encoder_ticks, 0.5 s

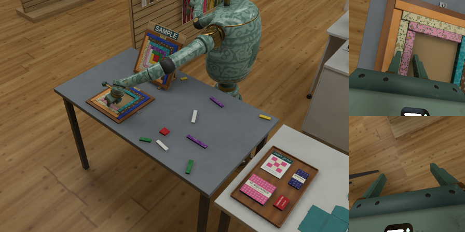R joints 60 -5 55 100 96 130 91, 492 -516 154, 33 -19 -93, -43 -90 3, 110. L joints 76 66 -98 44 147 -51 137, 533 625 34, 48 -13 -86, -26 -97 0, 29. Torso joints 333. Base. Camera -474 1837 1313, 32 -67 -67, -90 -44 0
2731,1991,2679,3183,3137,3523,3086,110,2908,2800,928,2545,3716,1464,3602,29,333,0,0,2048

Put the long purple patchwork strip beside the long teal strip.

2731,1991,2679,3182,3138,3522,3087,110,2998,2984,893,2807,3558,1453,3754,38,333,0,0,2048
